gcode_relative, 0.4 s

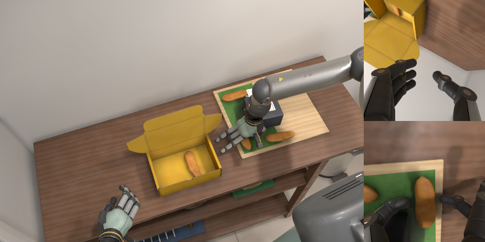R 517 -193 14, 3 10 -99, 25 96 11, 49, tips 0 -34 129, 23 101 131, 0 33 132, -23 102 129. L 498 299 209, 75 -44 -50, 22 87 -44, 31, tips 0 25 145, 23 -23 146, 0 -23 146, -23 -23 146. Base. Camera 70 283 1226, 46 -23 -86, -54 -84 -6

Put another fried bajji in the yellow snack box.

T1 G91 G1 X0.0 Y0.0 Z0.0 A0.0 B0.0 C0.0 S39.4
T1 M100 (thumb) 0.0 4.8 -1.4
T1 M100 (middle) 0.0 -5.6 -1.4
